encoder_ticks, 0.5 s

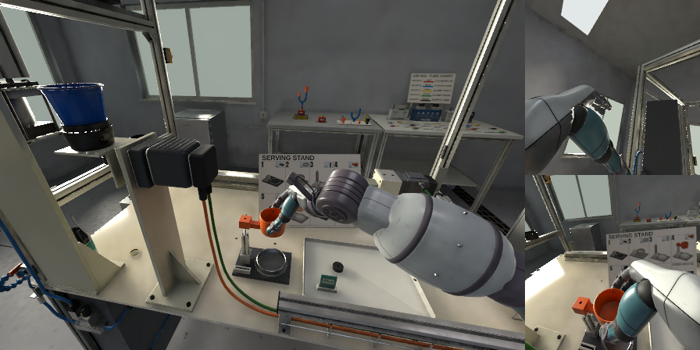R joints 94 37 -67 114 46 -64 89, 735 69 200, 1 60 -80, 100 -3 -1, 69, tips 21 13 153, 30 103 155, 5 102 154. L joints 139 119 -40 135 -125 72 -98, 294 619 769, 93 27 -25, 0 -68 -73, 119, tips 21 14 152, 30 -130 154, 6 -130 154. Torso joints 427. Base. Head 10 27. Camera 230 16 600, 88 15 -45, 17 -98 0
3112,2467,1288,3346,2575,1322,3063,69,21,13,153,30,103,155,5,102,154,3630,3402,1595,3584,631,2872,930,119,21,14,152,30,-130,154,6,-130,154,427,0,0,2048,2162,2356

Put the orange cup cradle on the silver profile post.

3096,2470,1286,3344,2567,1341,3058,54,22,38,150,29,86,153,6,94,153,3630,3402,1595,3584,631,2872,930,119,21,13,152,30,-130,154,6,-130,154,427,0,0,2048,2161,2355
